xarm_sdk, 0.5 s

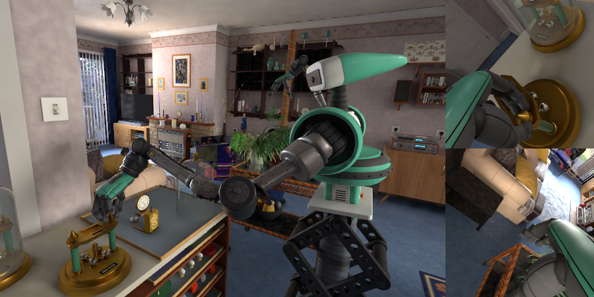R 381 -427 1321, -1 -1 -100, 100 -1 -1, 96, tips 15 -12 123, 21 106 124, 4 106 125, -13 107 122, -28 104 102. L 554 546 961, 0 0 -100, -27 -96 0, 16, tips 16 -31 124, 23 -61 125, 7 -62 125, -10 -40 65, -21 -39 59. Base. Camera -65 957 1332, 49 -84 -22, -86 -51 4
right.set_servo_cartesian([380.9, -427.0, 1321.5, -179.6, 0.6, 89.3])
right.set_gripper_position(850)
right.move_thumb(15.0, -12.1, 123.1)
right.move_index(21.1, 105.7, 124.2)
right.move_middle(4.0, 106.3, 125.3)
right.move_ring(-12.5, 106.7, 121.6)
right.move_little(-28.1, 104.4, 102.2)
left.set_servo_cartesian([554.3, 546.3, 960.8, -179.7, -0.2, -15.9])
left.set_gripper_position(141)
left.move_thumb(16.1, -30.7, 124.1)
left.move_index(23.3, -60.9, 124.7)
left.move_middle(6.5, -62.4, 125.0)
left.move_ring(-10.2, -40.0, 64.8)
left.move_little(-21.3, -39.2, 58.8)
base.move(0.0, 0.0, 0.0)

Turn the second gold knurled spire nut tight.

right.set_servo_cartesian([379.8, -426.3, 1322.4, -179.7, 0.6, 89.3])
right.move_thumb(14.9, -12.0, 123.1)
left.set_servo_cartesian([554.5, 547.0, 961.6, -180.0, -0.1, -79.2])
left.set_gripper_position(0)
left.move_thumb(15.5, -45.5, 119.4)
left.move_index(22.3, -54.7, 122.7)
left.move_middle(5.9, -55.9, 122.0)
left.move_ring(-10.2, -40.4, 59.4)
left.move_little(-20.1, -39.3, 54.8)
base.move(0.0, -0.1, 0.0)
